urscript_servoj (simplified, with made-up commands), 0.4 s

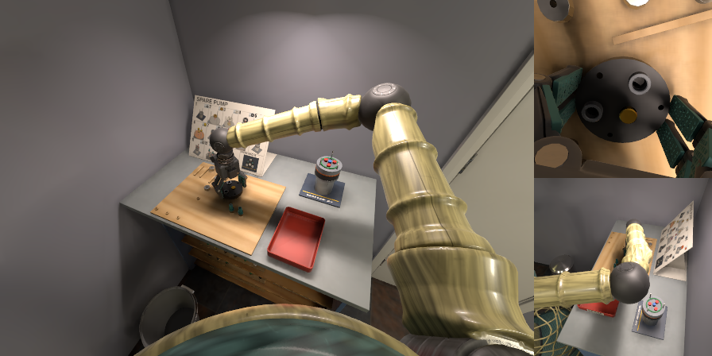R joints 102 25 66 98 -81 -70 46, 743 -7 913, 0 -1 -100, 38 -92 0, 95. Torso joints 668. Base. Head -13 43. Camera 132 -19 1522, 71 -16 -68, -23 -97 0
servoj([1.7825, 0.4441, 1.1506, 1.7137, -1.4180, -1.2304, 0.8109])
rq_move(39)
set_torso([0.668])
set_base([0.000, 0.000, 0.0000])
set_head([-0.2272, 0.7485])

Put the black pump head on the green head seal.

servoj([1.8689, 0.5178, 1.1794, 1.7630, -1.3539, -1.2971, 0.8859])
rq_move(60)
set_torso([0.667])
set_base([0.000, 0.000, -0.0002])
